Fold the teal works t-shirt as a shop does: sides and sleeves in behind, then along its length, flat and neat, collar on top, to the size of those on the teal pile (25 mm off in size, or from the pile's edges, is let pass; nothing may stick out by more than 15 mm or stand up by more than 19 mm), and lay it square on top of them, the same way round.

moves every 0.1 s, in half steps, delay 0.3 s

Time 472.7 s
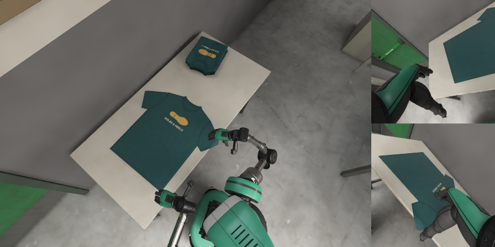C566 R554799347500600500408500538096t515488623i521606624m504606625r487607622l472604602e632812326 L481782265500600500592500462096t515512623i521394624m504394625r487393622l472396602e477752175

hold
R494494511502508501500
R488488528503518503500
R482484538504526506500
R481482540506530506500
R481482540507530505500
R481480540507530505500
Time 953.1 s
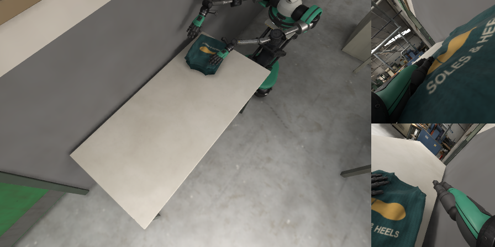C566 R529808584490599488441485421030t555604575i527644596m504653602r483642601l460623586e611788657 L570856549465589470568546558030t556396574i527356596m504346601r482355597l460378585e687806572

L502520501
L500522500
L500524500m501503503r500502502
L502526501
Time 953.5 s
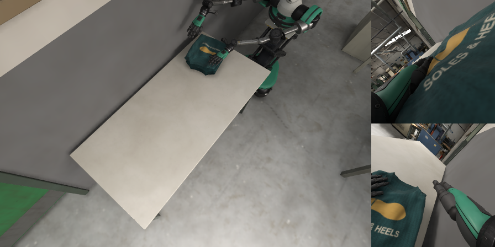C566 R529808584490599488441485421030t555604575i527644596m504653602r483642601l460623586e611788657 L570857549464588470567547557030t555396574i527356596m504345600r482354596l460377585e687807574

L502528501t501501501m501503504r501503503
Li500502502m501503504
L502530501m501504505
Lr500504504
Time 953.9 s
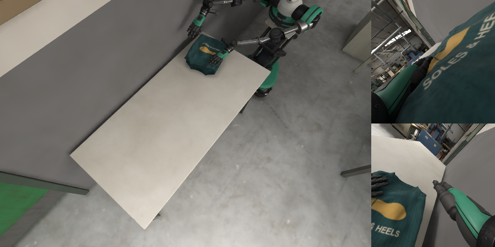C566 R529808584490599488441485421030t555604575i527644596m504653602r483642601l460623586e611788657 L570858549464588471567547558030t555395574i526356596m504345600r482354596l460377585e686807575

Lt502502501i501502503
Lm501505505r500504505
hold
Lm501505505
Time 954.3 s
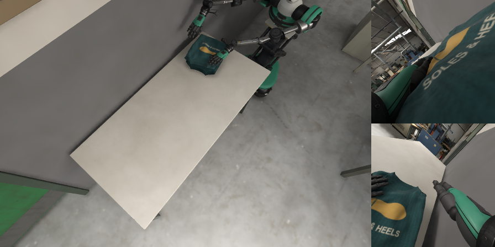C566 R529808584490599488441485421030t555604575i527644596m504653602r483642601l460623586e611788657 L570858549464588471567547558030t554395574i526356596m504345600r482354596l460377585e686807576

Lt504502502m500505506r500504505l499499500
Lr500505505
Lt504502501
Lt503502501r501505505
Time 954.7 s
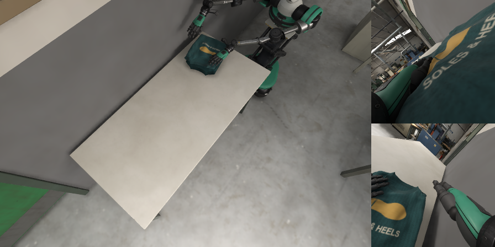C566 R529808584490599488441485421030t555604575i527644596m504653602r483642601l460623586e611788657 L569858548463588471567547558029t554396574i527356597m505346601r482354596l460377585e686807575

Ll501501501
Li500502502m501505506r501505506
hold
hold
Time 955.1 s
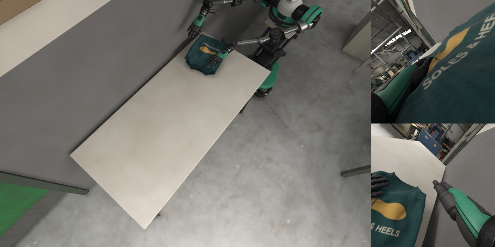C566 R529808584490599488441485421030t555604575i527644596m504653602r483642601l460623586e611788657 L569857549463588471567547558030t555396575i527356597m504346601r482355597l460377585e686807575

L502532501t503501500m501506506
hold
hold
hold
Lt501501501
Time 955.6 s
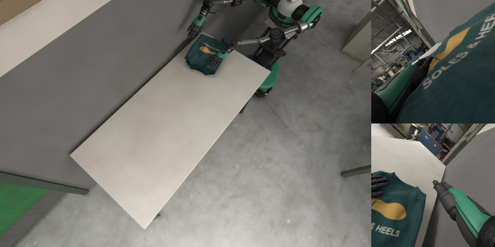C566 R529808584490599488441485421030t555604575i527644596m504653602r483642601l460623586e611788657 L569857549463588470567547558030t556396574i527357597m504347602r482355597l460377585e686807576

Lt500501501
L502530501
hold
Lt501501501m500505506r500505506
hold
L504532501
Lt502501500
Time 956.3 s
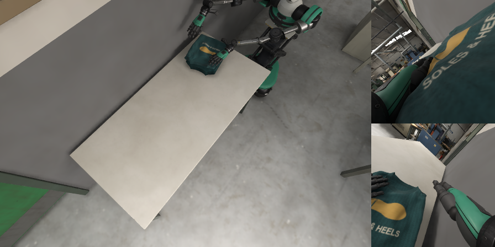C566 R529808584490599488441485421030t555604575i527644596m504653602r483642601l460623586e611788657 L569857548463588470567547557029t555396575i527357597m504347602r483355598l460377585e686807576

L502532501r500505505
hold
Lt503501501
Li499501501r500505505
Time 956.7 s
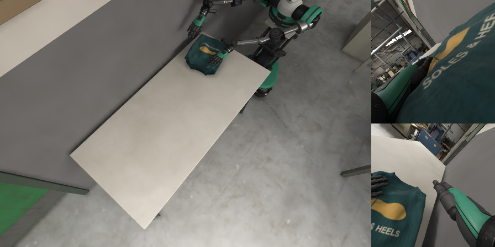C566 R529808584490599488441485421030t555604575i527644596m504653602r483642601l460623586e611788657 L569857548463588470567547557029t555396574i527357597m504346602r482355598l460377585e686807576

Rr500499500
Rr500503496 Lm501506505
Lr501505505
hold
Li500501502
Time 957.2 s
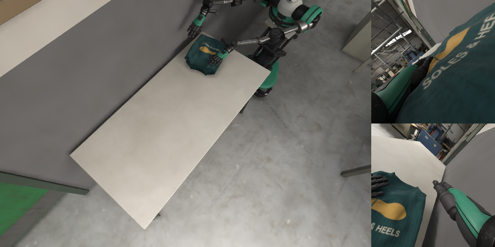C566 R529808584490599488441484421030t555604575i527644596m504653602r483640603l460623586e611788657 L569857549463588470567547557029t556396574i526357597m504347602r482355597l460377585e686807576

hold
Li501502502m501505506
hold
hold
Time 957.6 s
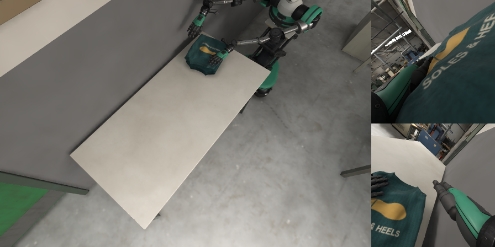C566 R529808584490599488441485421030t555604575i527644596m504653602r483642601l460623586e611788657 L569857549463588470567547557030t556396574i526356597m504347602r482355597l460377585e686807576

hold
hold
Lt501501501
hold
Lm501505506r501505506
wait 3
L502530501t500500501
L502512501
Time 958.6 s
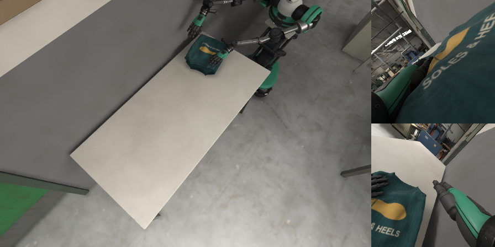C566 R529808584490599488441484421030t555604575i527644596m504653602r483642601l460623586e611788657 L569857549463588470567547557030t556396574i527357597m504347602r482355597l460377585e686807576

L503490499500500494500i500501501r502505505
L503468499t498499500
L503448499499502496500
L504438499499502496500t501500500i500499499m501501501r500501500
Rr500499500 L508436501502502494500m500497496r499497496
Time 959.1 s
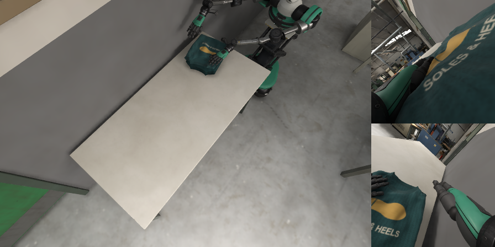C566 R528808584490599488441485421030t555604575i527644596m504653602r483642601l460623586e610788657 L569855549465589470568546557028t556397575i527358598m504349605r483358600l460377585e687806571

Rr499503496 L514438503505504491500m499496495r498495495
L518442502508506490500m499496496r499497497e514470456
L523442506507506492500t499499500m499498498r499498499e516466455
L526442509507506492500m500499499e516458457
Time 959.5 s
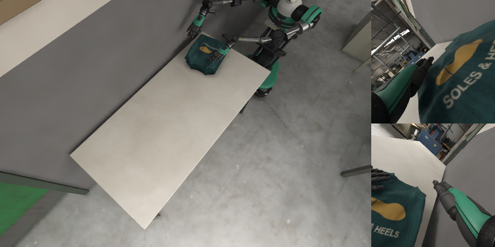C566 R529808584490599488441485421030t555604575i527644596m504653602r483640603l460623586e611788657 L571843549468590471570543557028t557397575i527357597m505350605r483358600l460377585e689801564

Rr500503496 L528442510508508490500e515458463
L527444508509508488500t498499500r500500499
L526444505508508490500t499500500r500499498
L526448505506508489500t501500500r500499499
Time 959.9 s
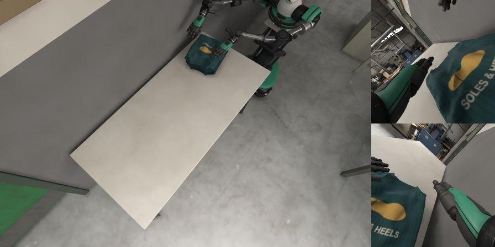C566 R529808584490599488441485421030t555604575i527644596m504653602r482642601l460623586e611788657 L576830551472593478575536555030t556396575i527357597m504347602r482355598l460377585e692793554

L525448507506508489500t501500500r501500500
L525450507506506489500r500501501
L525456507506506489500r500501501
L525460507505506491500t501500500
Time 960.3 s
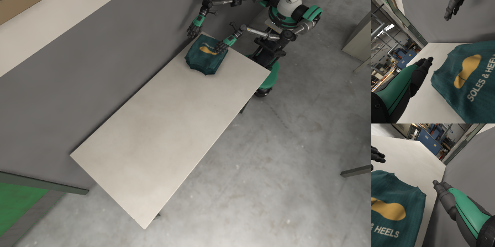C566 R529808584490599488441485421030t555604575i527644596m504653602r483642601l460623586e611788657 L581819552478596484581527552029t555396575i527357597m504347602r482354596l460377585e695787550

L521464506505506493500t501500500
L519470505505504493500
L511482504t498499500
L504494501
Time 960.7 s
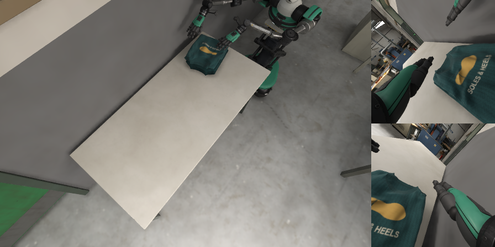C566 R529808584490599488441485421030t555604575i527644596m504653602r483642601l460623586e611788657 L587809554484598489585519549030t557397574i527357597m504347602r482355597l460377585e697784548

Lt499500500
hold
R502498501 L500498500
R502486501e503488497 L502486501e501500504
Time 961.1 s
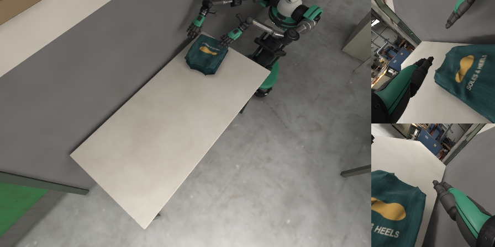C566 R528808584490599488441485421030t555604575i527644596m504653602r483642601l460623586e611788657 L589806555486599490586517548029t555396575i527357597m504347602r482355597l460377585e697783547

R501468503e510470489 L503470503e499500515
R503448503499500502500e518450481 L503452503499500502500e498496523
R503442503499500502500e523434477 L504444501e497486531
R502446501e526420475 L502448501e500476530
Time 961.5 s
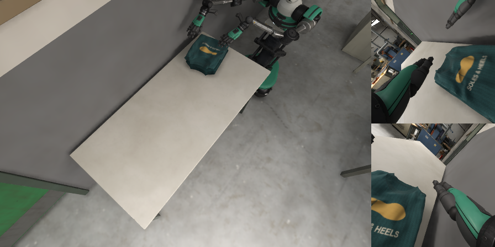C566 R528805584490599488441485421030t555604575i527644596m504653602r483642601l460623586e611785656 L589803555486598491586517548030t555396574i527357597m504347602r482355597l460377585e697782548

R498456499e527414473 L500460500e501474526
R500462500e521426482 L498470499e501476522
R504458501499500502500e517442493 L498472499e501478520
R505442504497500503500e515440501 L500466500e503474522
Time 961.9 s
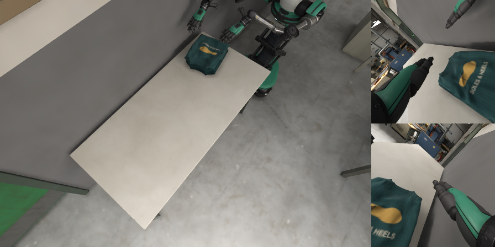C566 R529793584490599488441484421030t555604575i527644596m504653602r483642601l460623586e617769651 L589792555485598490586518548030t555396574i527357597m504347602r482355597l460377585e697778554

R508432507497500503500e516436504 L502462501e502470524
R510426508496500505500e513436505 L502464501e501470528
R509440505e513442505 L500472500e500474530
R503464503e509458503 L498486499501500498500e499486527
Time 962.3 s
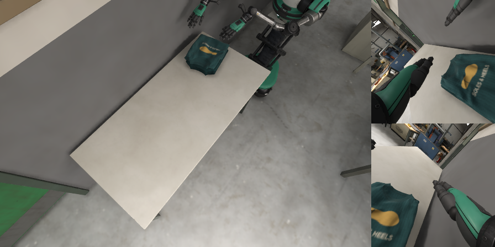C566 R530782585488598486442482421030t555604575i527644596m504653602r483642601l460623586e620755651 L589785555485598490586518548030t555396574i527357597m504347602r482355597l460377585e697772559

Ri500500501 L499500497e498502516
hold
hold
hold
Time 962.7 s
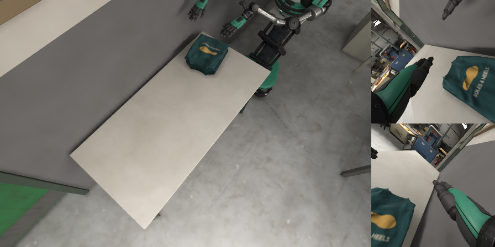C566 R531773586487598485442480421030t555604575i527644596m504653602r483642601l460623586e622746651 L589781555486599491586517548030t555396574i527357597m504347602r482355597l460377585e697769564

Ri500500499 L501496503
hold
Ri500500499
hold
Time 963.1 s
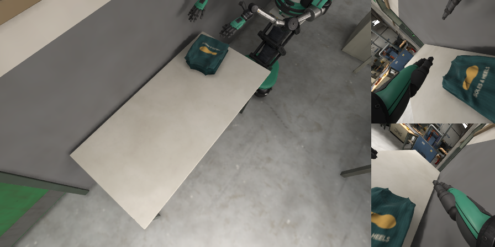C566 R531774586487598485442480421030t555604575i527643597m504653602r483642601l460623586e622746651 L589782555486599491586517548030t555396574i527357597m504347602r482355597l460377585e696769564

hold
hold
hold
hold
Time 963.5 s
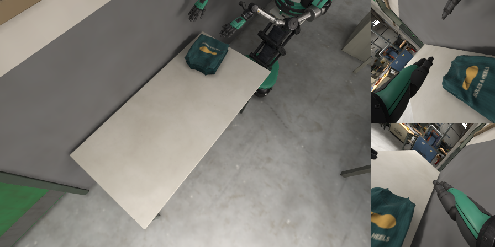C566 R531774586487598485442480421030t555604575i527643596m504653602r483642601l460623586e622746651 L589782555486599491586517548030t555396574i527357597m504347602r482355597l460377585e696769564

hold
hold
hold
hold
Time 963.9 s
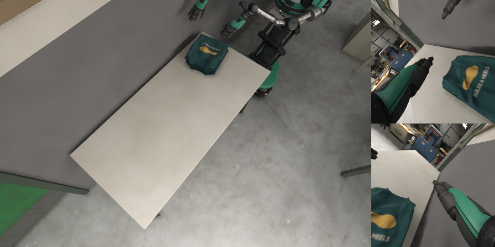C566 R531773586487598485442480421030t555604575i527643596m504653602r483642601l460623586e622746651 L589782555486599491586517548030t555396574i527357597m504347602r482355597l460377585e696769564

hold
hold
hold
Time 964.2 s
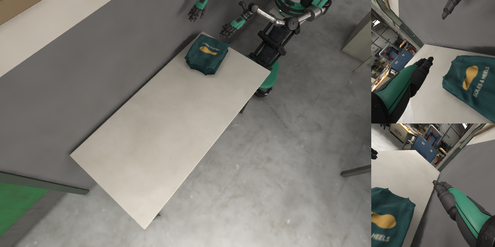C566 R531773586487598485442480421030t555604575i527643596m504653602r483642601l460623586e622746651 L589782555486599491586517548030t555396574i527357597m504347602r482355597l460377585e696769564

hold
hold
hold
hold
Rr500499500
Rr500503496
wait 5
R500498500
Re497506503
Re497508503
Re497508503
Re497508503
done
